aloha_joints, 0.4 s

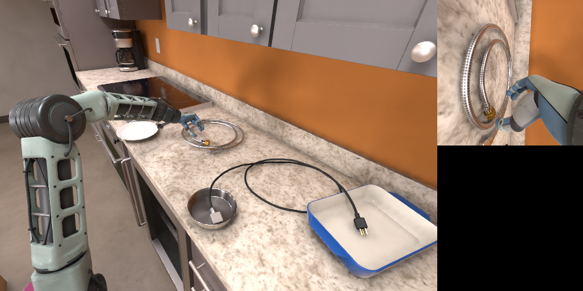R joints -26 24 -36 94 -56 40 37, 936 -234 64, -14 -70 -70, 95 -29 10, 46, tips 13 10 104, 20 68 105, 5 69 105, -8 34 55, -18 33 50. Camera 70 -448 550, 84 11 -53, 15 -99 2
[-0.447, 0.419, -0.623, 1.637, -0.972, 0.701, 0.640, 0.57, 0.013, 0.010, 0.104, 0.020, 0.068, 0.105, 0.005, 0.069, 0.105, -0.008, 0.034, 0.055, -0.018, 0.033, 0.050]

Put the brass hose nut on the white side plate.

[-0.444, 0.418, -0.644, 1.695, -1.029, 0.604, 0.685, 0.43, 0.013, 0.016, 0.104, 0.020, 0.063, 0.105, 0.005, 0.064, 0.105, -0.008, 0.034, 0.055, -0.017, 0.033, 0.050]
